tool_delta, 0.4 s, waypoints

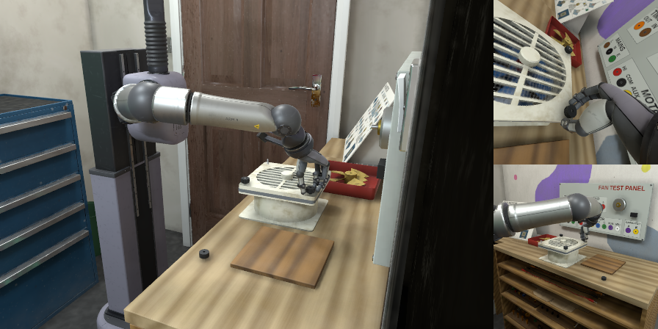R 153 354 848, -2 100 0, 85 2 52, 26, tips 12 20 104, 20 59 105, 6 59 105, -9 34 55. Base. Camera 463, 0 33 94, 100 0 0

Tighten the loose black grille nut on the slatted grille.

R500501500499499418499t500501500i501499500m500500500r500500500 B500500500
